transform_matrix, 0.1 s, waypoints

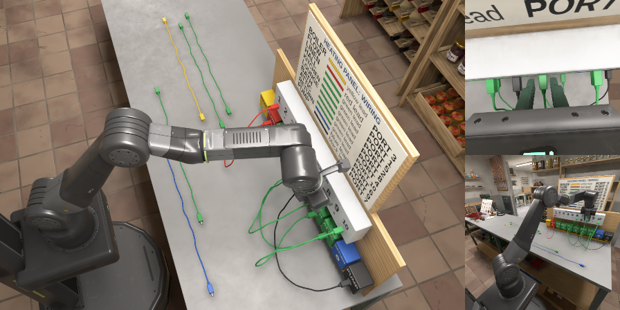R 745 -278 229, 41 0 -91, -1 -100 0, 26. Base. Camera 377 -622 1178, 18 49 -85, 94 -35 0
matrix: 0.913 -0.014 0.407 0.745 -0.014 -1.000 -0.003 -0.278 0.407 -0.003 -0.913 0.229; gripper: 0.026
base: 0.000 0.000 0.000

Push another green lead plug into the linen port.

matrix: 0.908 -0.011 0.420 0.716 -0.012 -1.000 -0.002 -0.276 0.420 -0.003 -0.908 0.258
